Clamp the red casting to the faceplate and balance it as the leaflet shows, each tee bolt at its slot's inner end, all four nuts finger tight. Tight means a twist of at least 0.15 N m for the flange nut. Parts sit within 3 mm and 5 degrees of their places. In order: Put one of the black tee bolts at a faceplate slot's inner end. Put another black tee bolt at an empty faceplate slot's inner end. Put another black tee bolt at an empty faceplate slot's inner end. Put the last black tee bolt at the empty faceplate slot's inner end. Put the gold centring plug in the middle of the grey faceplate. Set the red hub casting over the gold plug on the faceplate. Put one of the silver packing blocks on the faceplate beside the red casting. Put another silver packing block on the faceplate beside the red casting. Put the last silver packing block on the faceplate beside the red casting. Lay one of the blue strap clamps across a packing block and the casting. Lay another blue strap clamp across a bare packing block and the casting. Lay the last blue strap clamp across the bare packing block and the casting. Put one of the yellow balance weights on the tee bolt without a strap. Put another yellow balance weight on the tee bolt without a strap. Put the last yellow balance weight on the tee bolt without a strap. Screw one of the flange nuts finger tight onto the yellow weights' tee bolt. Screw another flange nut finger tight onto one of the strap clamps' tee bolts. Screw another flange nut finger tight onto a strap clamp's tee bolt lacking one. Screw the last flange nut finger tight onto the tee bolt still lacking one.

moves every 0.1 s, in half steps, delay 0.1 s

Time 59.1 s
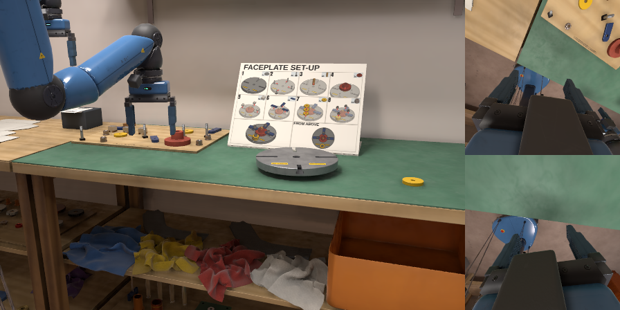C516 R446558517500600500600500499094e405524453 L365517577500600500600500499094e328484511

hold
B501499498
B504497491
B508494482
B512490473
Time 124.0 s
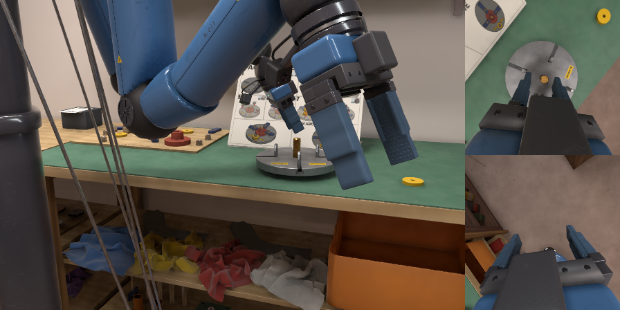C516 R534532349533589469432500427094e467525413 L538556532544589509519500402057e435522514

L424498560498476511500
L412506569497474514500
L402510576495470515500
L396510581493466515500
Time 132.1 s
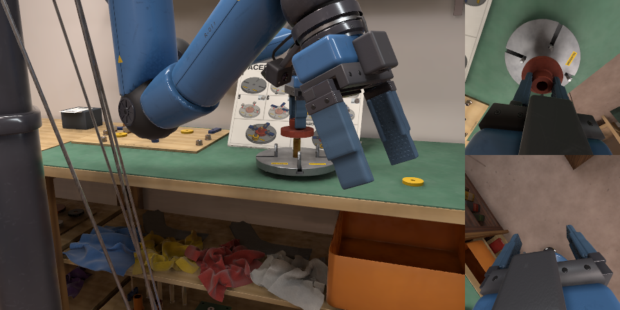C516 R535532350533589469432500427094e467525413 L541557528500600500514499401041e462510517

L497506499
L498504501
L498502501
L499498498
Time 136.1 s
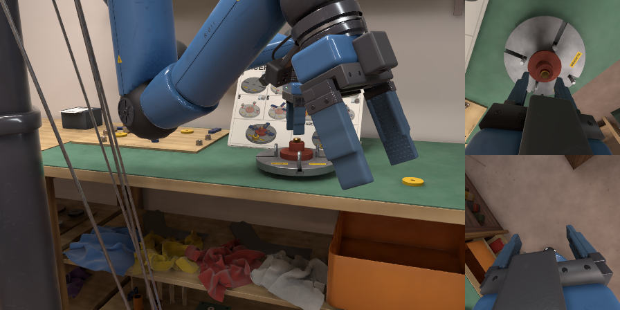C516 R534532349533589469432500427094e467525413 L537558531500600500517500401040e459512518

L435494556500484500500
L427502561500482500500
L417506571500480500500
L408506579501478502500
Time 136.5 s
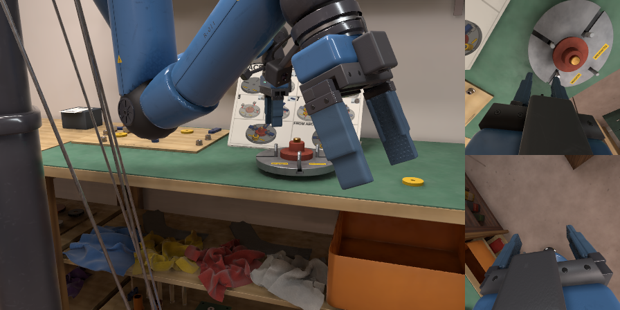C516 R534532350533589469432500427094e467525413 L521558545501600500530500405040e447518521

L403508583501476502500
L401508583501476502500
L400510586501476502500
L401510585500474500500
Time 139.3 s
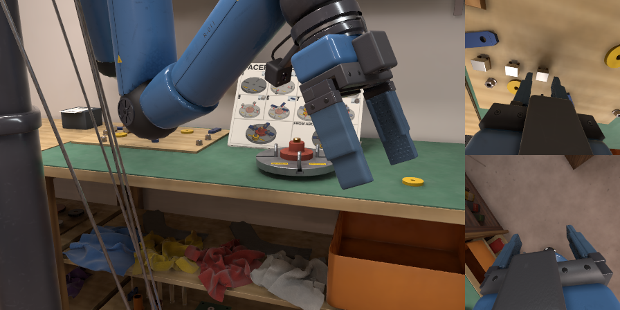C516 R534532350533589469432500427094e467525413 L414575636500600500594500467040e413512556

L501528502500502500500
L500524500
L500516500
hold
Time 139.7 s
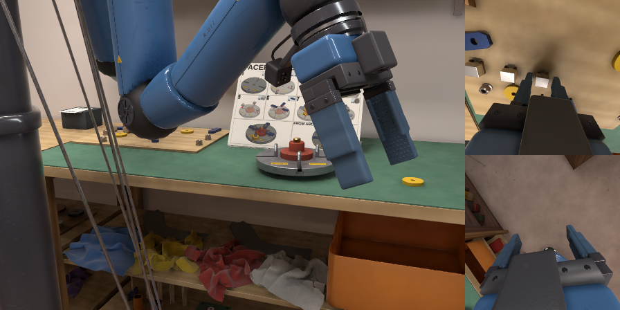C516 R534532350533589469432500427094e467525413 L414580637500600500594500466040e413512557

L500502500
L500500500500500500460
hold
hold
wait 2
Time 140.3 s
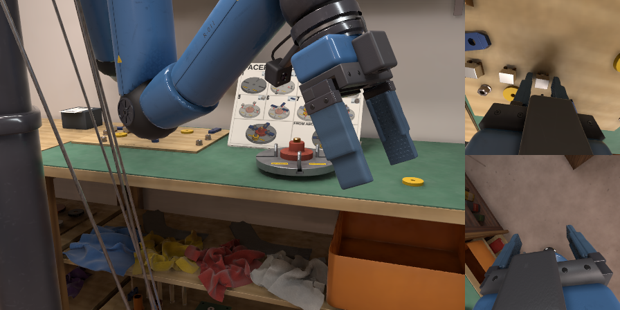C516 R534532350533589469432500427094e467525413 L414580637500600500594500466035e413512557

hold
hold
hold
L501484497
L507468495
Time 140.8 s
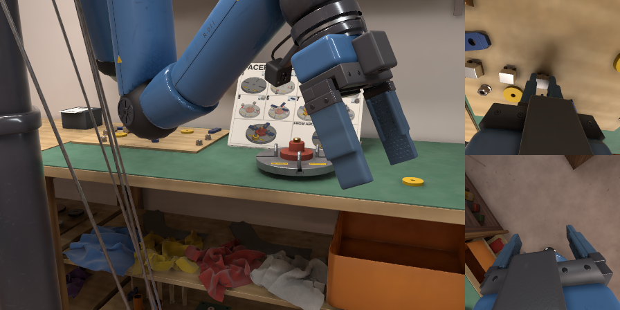C516 R534532350533589469432500427094e467525413 L414580636500600500594500466025e413512557

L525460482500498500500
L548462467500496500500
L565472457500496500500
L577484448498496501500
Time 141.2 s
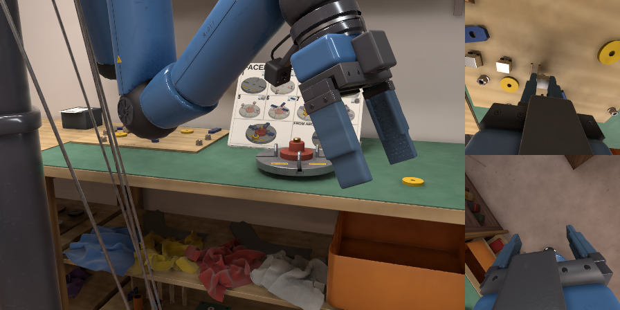C516 R534532350533589469432500427094e467525413 L422572632500600501595500468025e416516550

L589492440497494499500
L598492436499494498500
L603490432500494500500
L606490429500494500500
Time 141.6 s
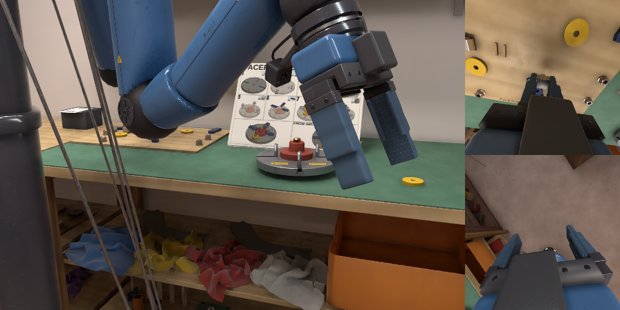C516 R534532350533589469432500427094e467525413 L442570618499600500596501472025e422519540

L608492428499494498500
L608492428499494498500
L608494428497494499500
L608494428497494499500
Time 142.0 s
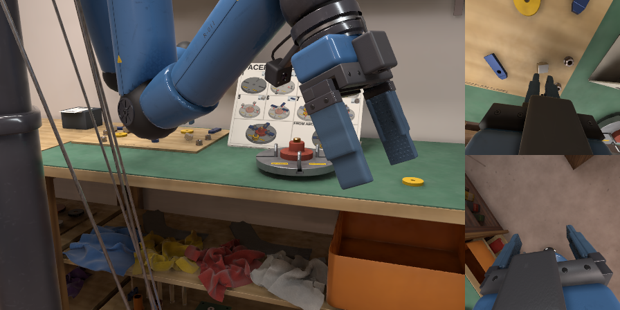C516 R534532350533589469432500427094e467525413 L466568602499600501597501477001e427521533

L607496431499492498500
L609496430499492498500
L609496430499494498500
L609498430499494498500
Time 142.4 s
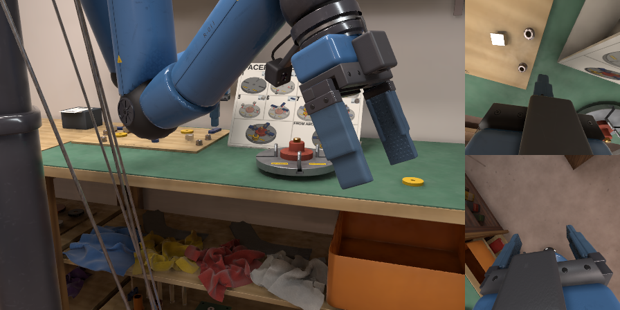C516 R534532350533589469432500427094e467525413 L489567586499600500598501482000e435520530

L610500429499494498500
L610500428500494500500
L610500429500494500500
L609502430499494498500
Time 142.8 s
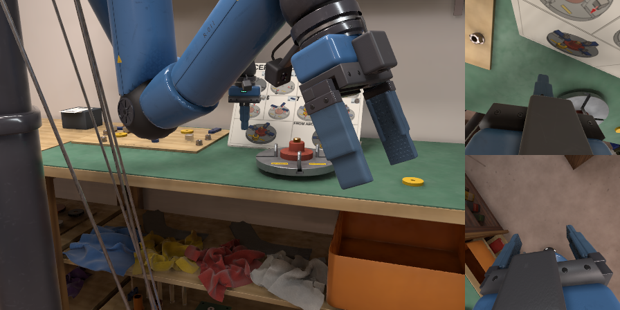C516 R534532350533589469432500427094e467525413 L513567570499600501599501487000e447516529

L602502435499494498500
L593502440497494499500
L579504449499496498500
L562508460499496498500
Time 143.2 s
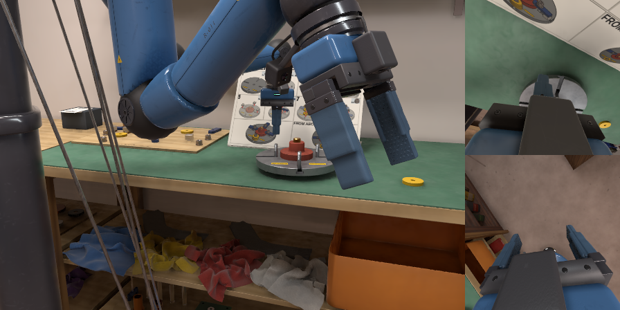C516 R534532350533589469432500427094e467525413 L535568556499600500600501491000e462509528

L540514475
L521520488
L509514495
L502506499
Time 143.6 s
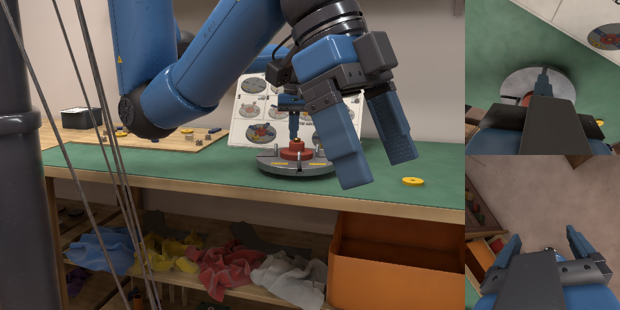C516 R534532350533589469432500427094e467525413 L542571551499600500600501493000e467505527

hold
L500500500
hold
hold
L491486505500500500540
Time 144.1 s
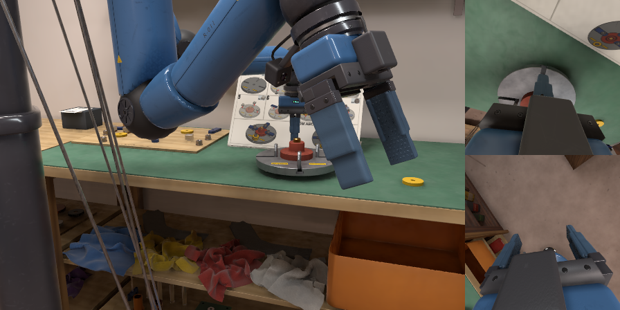C516 R534532350533589469432500427094e467525413 L542572551500600500600500493000e467505527

L481476513
L466478523
L452484533
L439488542
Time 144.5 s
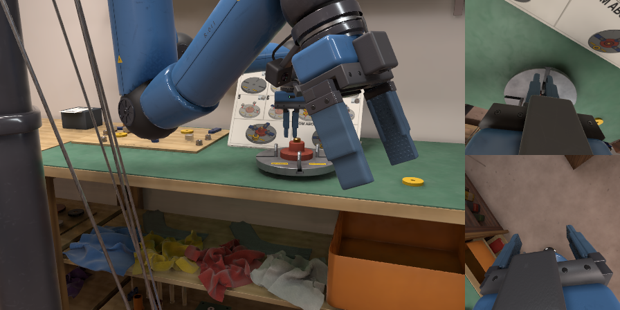C516 R534532350533589469432500427094e467525413 L537567555500600500600500493028e461509528

L429490550
L412490562
L398490570
L391490574500502500500
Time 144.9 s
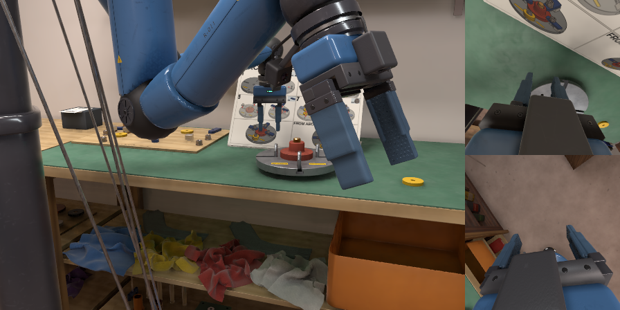C516 R534532350533589469432500427094e467525413 L520565567500600499600500493040e447516530

L389492575
L390496577
L390500577
L390502577
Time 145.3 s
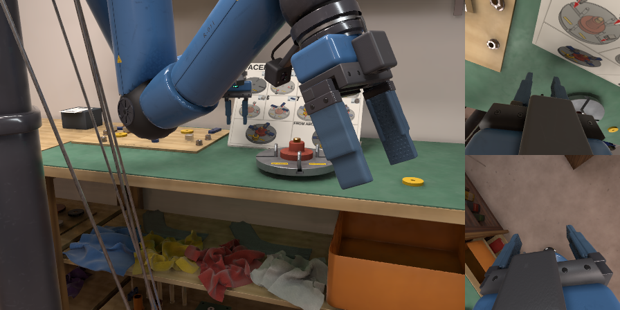C516 R534532350533589469432500427094e467525413 L495564584501600499600499492040e435520532

L392504576501502502500
L395506573
L400508569
L417522558
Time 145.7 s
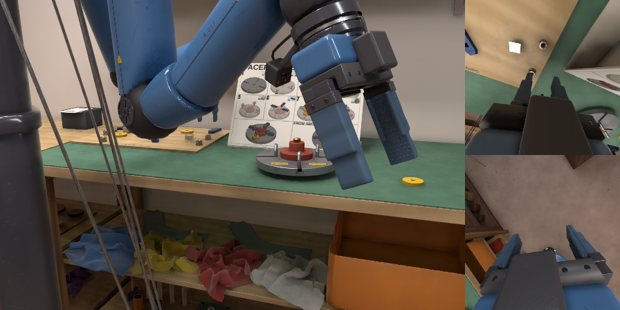C516 R534532350533589469432500427094e467525413 L471565600501600499600499491040e428520535

L439536544
L467542525
L489538510
L499522503
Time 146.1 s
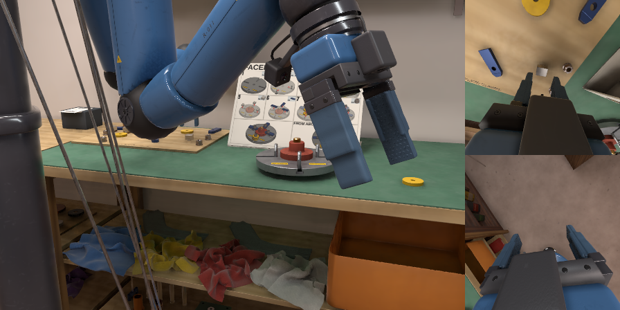C516 R534532350533589469432500427094e467525413 L460572608500600499600500491040e425520537

hold
hold
hold
L500506500
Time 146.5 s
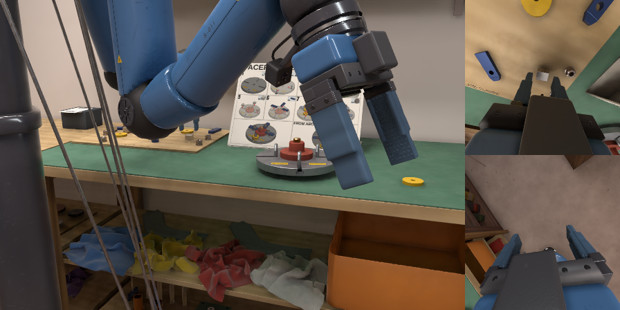C516 R534532350533589469432500427094e467525413 L460574608500600500600500491040e425520536

L500514500500502500500
L500522500
L500528500
L500524500
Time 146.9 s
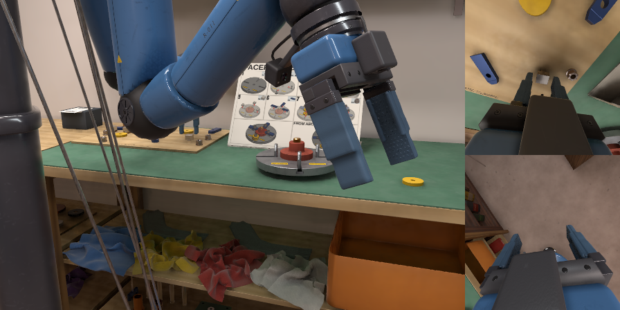C516 R534532350533589469432500427094e467525413 L460579608500600499599500490040e425520536

L500516500
L500508500
hold
hold
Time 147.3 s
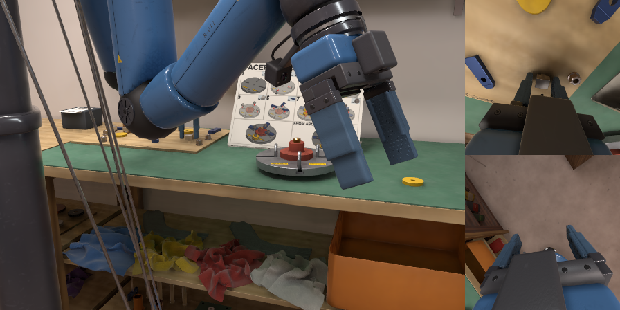C516 R534532350533589469432500427094e467525413 L460581608500600499599500490040e425520536

L500500500502500499460
hold
hold
hold
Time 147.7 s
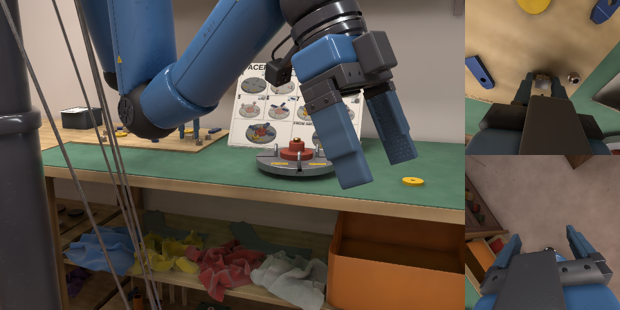C516 R534532350533589469432500427094e467525413 L460581608500600500599500490029e425520536

hold
hold
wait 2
L500482500
L500460500
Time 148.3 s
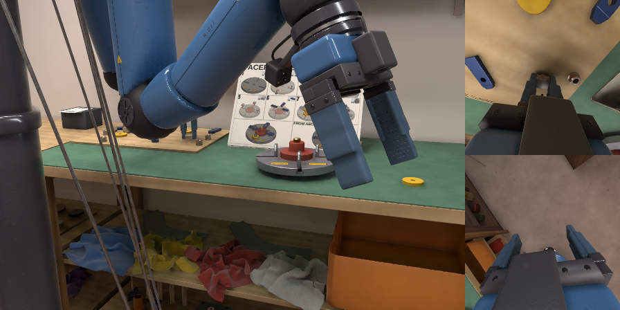C516 R534532350533589469432500427094e467525413 L460580608500600500599500490025e425520536

L505438496
L513428489
L535444474
L559470459
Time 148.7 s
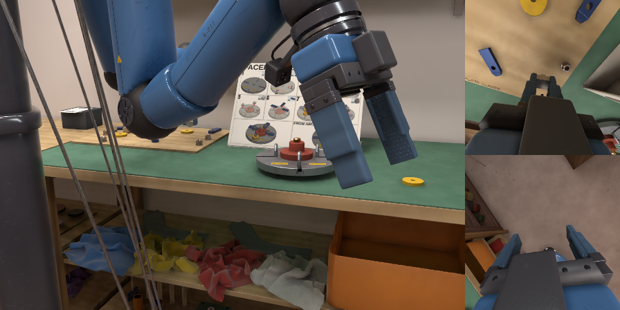C516 R534532350533589469432500427094e467525413 L464566605500600501599500490025e426520535

L578488446
L592496438
L602500430500498500500
L609502426
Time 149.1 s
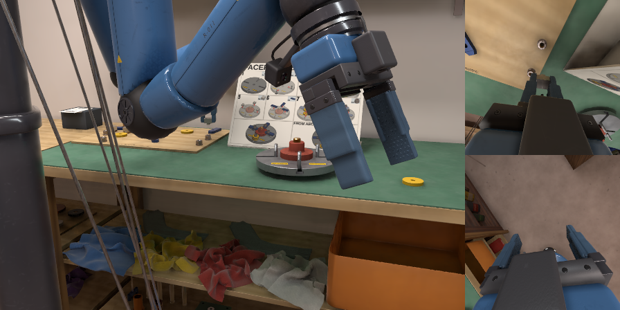C516 R534532350533589469432500427094e467525413 L484565592499600501600501491025e432520532

L610504423
L610506423
L610508423499498498500
L611510425
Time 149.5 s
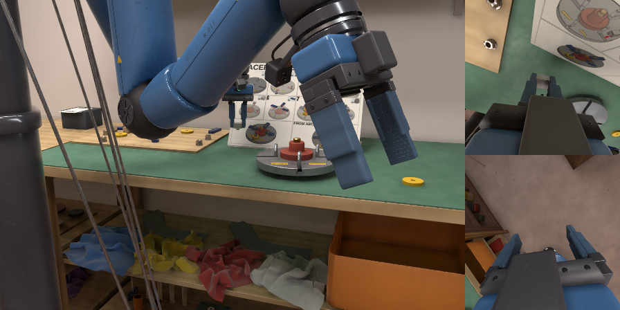C516 R534532350533589469432500427094e467525413 L508566575499600501600501491025e442518530

L611514425
L609516426499498498500
L604516430
L592514438
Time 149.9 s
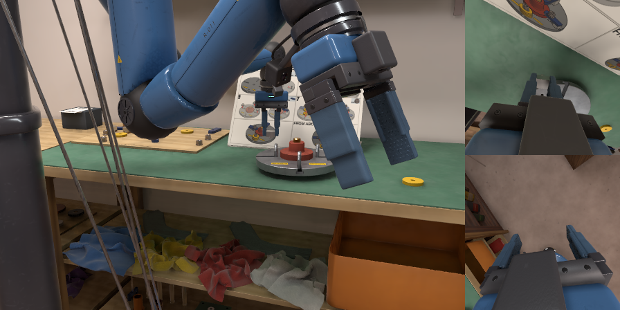C516 R534532350533589469432500427094e467525413 L532570558499600501600501493025e458511528

L567510456
L540506475
L517502489
L508500497
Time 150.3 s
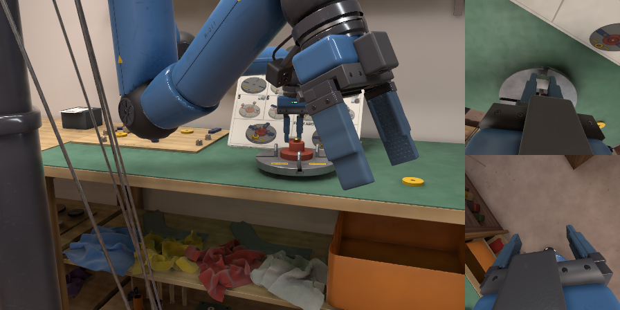C516 R535532350533589469432500427094e467525413 L542572551500600501600500493025e466506527

L502500499
hold
hold
hold
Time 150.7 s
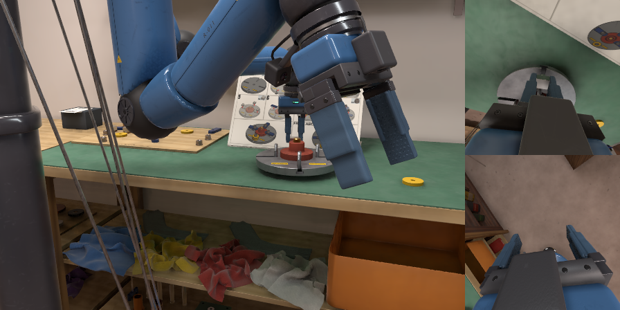C516 R534532350533589469432500427094e467525413 L542572551500600500600500493025e466505527

L498504501
L498510501
L498512501
L498510501
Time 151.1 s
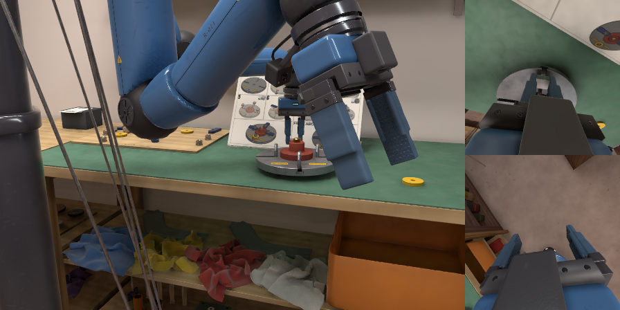C516 R534532350533589469432500427094e467525413 L542574551500600500600500493025e466505527

L498508501
L500506500
L502504499
hold
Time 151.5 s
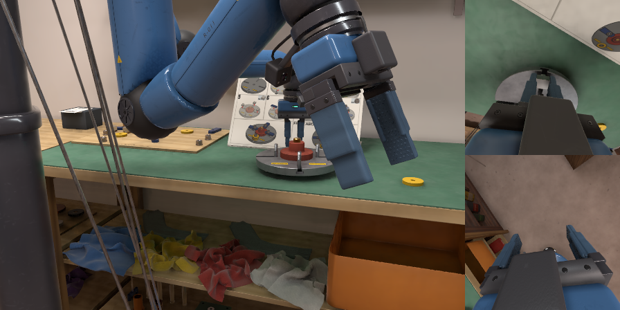C516 R534532350533589469432500427094e467525413 L542575551500600500600500493025e467505527

L504504499
L504504500
hold
L500502500
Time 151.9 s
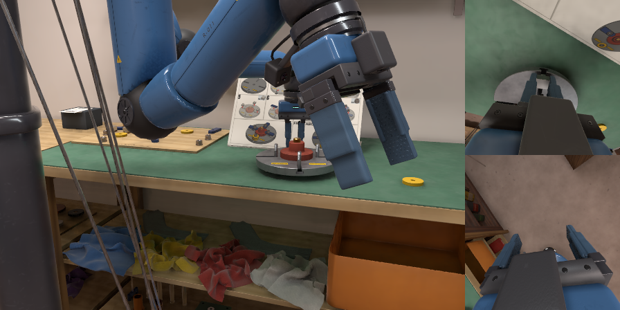C516 R534532350533589469432500427094e467525413 L543576551500600500600500493025e467505527

L498502501
L498502501
hold
hold
